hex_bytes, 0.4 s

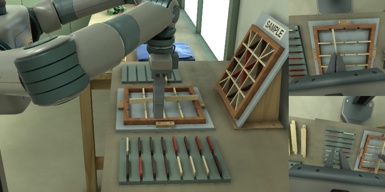R 38 446 839, 0 100 0, -4 0 100, 18. L 55 547 1136, 0 100 0, -15 0 99, 5. Camera 602, 0 43 90, 100 0 0

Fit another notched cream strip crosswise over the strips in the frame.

800800800800800800DC08447338708148008D0FF6
